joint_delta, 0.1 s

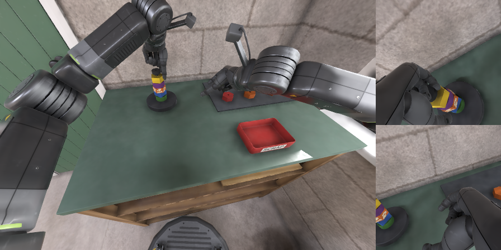R joints 107 43 -81 117 -124 67 -62, 557 -53 159, 26 66 -70, 93 -37 0, 44, tips 15 6 124, 15 87 125, 6 44 74, -10 40 66, -21 39 60. L joints 106 18 -68 72 52 -102 64, 651 121 166, 0 0 -100, -93 -38 0, 30, tips 15 -15 124, 15 -77 126, 6 -43 74, -10 -40 66, -21 -40 59. Torso joints 183. Base. Head 2 39. Camera 161 2 402, 66 3 -75, 3 -100 -1

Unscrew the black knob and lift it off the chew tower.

R501500500501500501501501t500500500i500501500m500500500r500499500l500500500 L497520505497498512479501t500500500i500498500m500500500r500500499l500500499 B500500500
